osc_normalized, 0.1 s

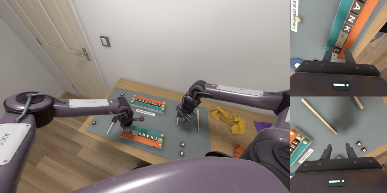R 380 -340 947, 0 0 -100, -94 -33 0, 47. L 419 12 896, 4 -1 -100, -97 22 -5, 38. Base. Head -14 50. Camera 130 -23 1575, 62 -16 -77, -25 -97 0

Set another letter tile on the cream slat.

[0.000, 0.000, 0.000, 0.000, 0.000, 0.000, 0.15, 0.083, 0.149, -0.018, -0.027, -0.033, 0.194, 0.31, 0.000, 0.000, 0.000, 0.000, 0.000]
